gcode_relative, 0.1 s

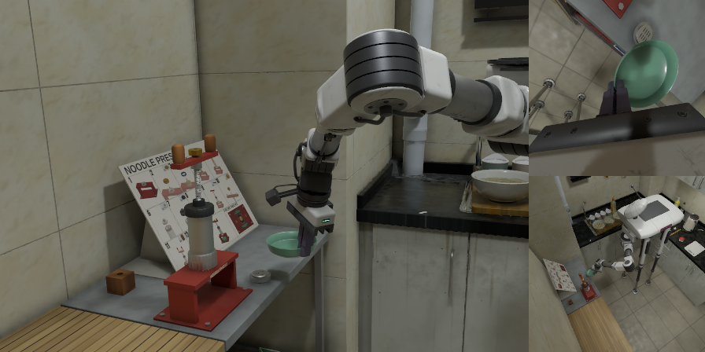R 642 -8 97, 22 -17 -96, 76 -59 28, 2. Base. Camera 276 956 501, 41 -88 -23, -91 -42 -4

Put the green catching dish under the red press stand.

G91 G1 X-1.1 Y26.2 Z1.5 A-0.1 B-0.1 C7.7 S0.5
